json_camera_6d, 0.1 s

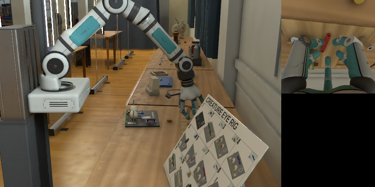R 248 101 1487, 21 93 29, 79 -34 51, 44, tips 0 -30 146, 29 -9 146, 17 24 146, -18 24 146, -29 -9 146. Base. Camera 551, 0 -96 -26
{"arm": {"position": [0.248, 0.101, 1.487], "rotation": [-0.578, -0.125, 0.807, 0.789, -0.339, 0.512], "gripper": 0.044, "thumb": [0.000, -0.030, 0.146], "index": [0.029, -0.009, 0.146], "middle": [0.017, 0.024, 0.146], "ring": [-0.018, 0.024, 0.146], "little": [-0.029, -0.009, 0.146]}, "base": [0.000, 0.000, 0.000]}

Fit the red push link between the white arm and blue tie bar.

{"arm": {"position": [0.255, 0.113, 1.491], "rotation": [-0.581, -0.175, 0.794, 0.808, -0.243, 0.537], "gripper": 0.044, "thumb": [0.000, -0.030, 0.146], "index": [0.029, -0.009, 0.146], "middle": [0.017, 0.024, 0.146], "ring": [-0.018, 0.024, 0.146], "little": [-0.029, -0.009, 0.146]}, "base": [0.000, 0.000, 0.000]}
